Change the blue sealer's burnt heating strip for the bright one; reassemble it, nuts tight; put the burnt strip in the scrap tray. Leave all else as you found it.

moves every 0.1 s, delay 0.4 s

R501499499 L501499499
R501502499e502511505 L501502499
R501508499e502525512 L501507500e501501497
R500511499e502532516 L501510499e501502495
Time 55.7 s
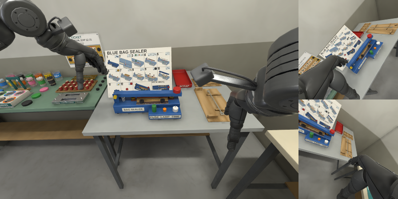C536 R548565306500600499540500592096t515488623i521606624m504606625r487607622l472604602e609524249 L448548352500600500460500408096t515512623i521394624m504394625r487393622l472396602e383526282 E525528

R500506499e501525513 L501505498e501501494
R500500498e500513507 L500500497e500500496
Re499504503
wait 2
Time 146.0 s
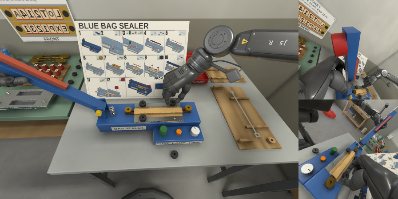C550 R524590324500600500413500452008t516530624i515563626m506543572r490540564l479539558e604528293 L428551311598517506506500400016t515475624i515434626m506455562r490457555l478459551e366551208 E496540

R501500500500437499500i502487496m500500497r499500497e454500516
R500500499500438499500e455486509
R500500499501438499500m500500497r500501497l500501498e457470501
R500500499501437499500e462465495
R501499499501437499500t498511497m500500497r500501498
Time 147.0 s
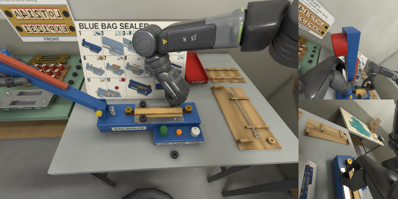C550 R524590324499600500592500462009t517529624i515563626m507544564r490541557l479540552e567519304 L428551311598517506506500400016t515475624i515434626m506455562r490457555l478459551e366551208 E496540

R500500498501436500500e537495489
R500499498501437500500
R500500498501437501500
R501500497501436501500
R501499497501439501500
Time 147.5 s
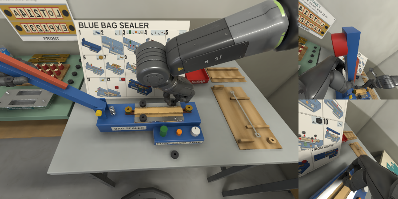C550 R524590324500600499574500567009t516530624i515563626m507545563r490543556l478541551e577511298 L428551311598517506506500400016t515475624i515434626m506455562r490457555l478459551e366551208 E496540

R501499497501444500500e550518474
R501500497501448500500
R501500497501455501500
R501499498500460501500
R501499498500463501500e515508490
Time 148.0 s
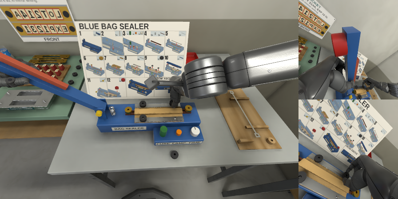C550 R524590324501600499476501597009t515530624i515563626m507545563r490543556l478542550e605519288 L428551311598517506506500400016t515475624i515434626m506455562r490457555l478459551e366551208 E496540

R501499499501474502500
R501499499501489502500
hold
hold
Rt500508498i502488497
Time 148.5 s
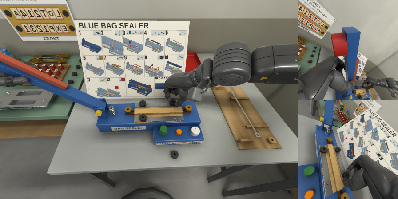C550 R523590324501600500422501563009t515530624i515563626m507545563r490543556l478542550e614524283 L428551311598517506506500400016t515475624i515434626m506455562r490457555l478459551e366551208 E496540

R502498498500502500500t500504499i501495499
R502499498500515500500t500499500i500501500e500504502
R501499498500529500500e497513509
R501499499500537500500t500498500i499501499
R501499500500542500500t501497500i500501499
R501499499500547500500t500495500i500504500m500500501
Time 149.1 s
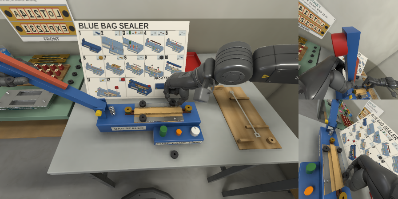C550 R524590324500600500421500562009t515530624i515564626m507545563r490543556l478542550e615525282 L428551311598517506506500400016t515475624i515434626m506455562r490457555l478459551e366551208 E496540

R500499499500553501500i500505500m500498504r500499502l500499501
R500499500500558501500i500504500m500500506r500498506l501498505
R500499500500561500500i500501500m500500506r500498504l500499504e440485528
R501499499499562500500i500499500m500500506r500498507l501499506
R501499499499563500500m500500505r500499505e449503521
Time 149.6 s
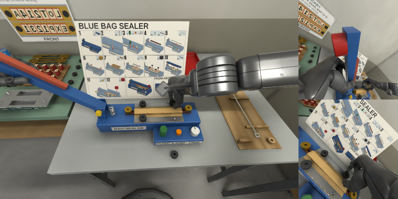C550 R524590324500600500483500599016t515526624i515568626m507544563r490543556l478542550e608525289 L428551311598517506506500400016t515475624i515434626m506455562r490457555l478459551e366551208 E496540

R501500498499563500500m500499503l501499504
R501500499499563500500m500500502r500500502l500500502
R501499499499563500500
R501499499499563500500
R501499499500562500500e489509505
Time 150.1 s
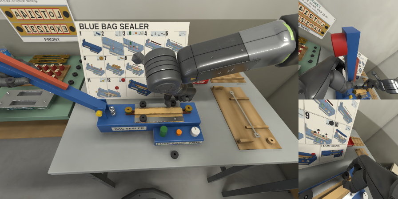C550 R524590324499600500586500551018t514524624i515570626m507543573r490540565l479539558e578523304 L428551312598517506506500400016t515475624i515434626m506455562r490457555l478459551e366551208 E496540

R502499499500562500500
R502499499500562500500
R502500499500562501500
R502500499500561501500e523502496
R501499499500562500500
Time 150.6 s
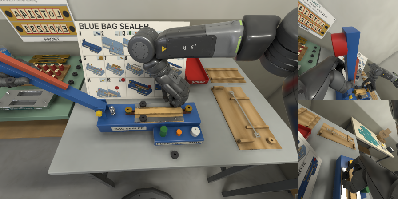C550 R524590324500600500583500444018t514524624i515570626m507543574r490540566l478539559e570528307 L428551311598517506506500400016t515475624i515434626m506455562r490457555l478459551e367551208 E496540

R501499499500562500500
R501499499500562501500
R502499499500563501500
R501499498501562501500
R501499498501562501500e544486467
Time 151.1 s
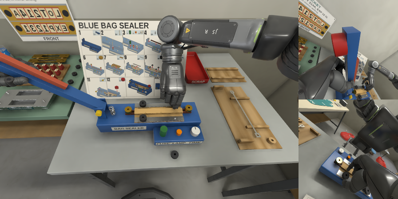C550 R524590324501600500486500401018t514524624i515570626m507543574r490540566l478539559e584529304 L428551311598517506506500400016t515475624i515434626m506455562r490457555l478459551e366551208 E496540

R501498498501560501500
R501498498501558501500
R500498498501552501500
R500498498500533502500
hold
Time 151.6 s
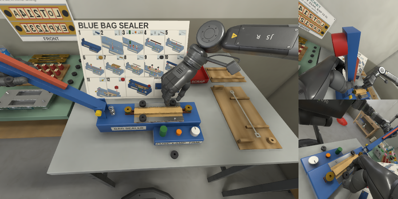C550 R524590324501600500409501459018t514524624i515570626m507543574r490540566l478539559e603526294 L428551311598517506506500400016t515475624i515434626m506455562r490457555l478459551e366550208 E496540

hold
R501499499501500500500
R501499499
hold
Rt501501501i500496500
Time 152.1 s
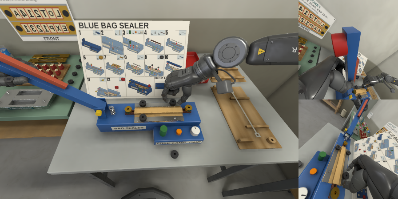C550 R524590324500600500402500518018t514524624i515570626m507543574r490540566l478539559e610516282 L428551311598517506506500400016t515475624i515434626m506455562r490457555l478459551e366551208 E496540

R501500499t500507501i500494500
Ri500494500
R501500499t500506500i500494500
R501500499500496500500t500502499i500497499
R501500499500478499500t501506498i501494498m500500499r500500499
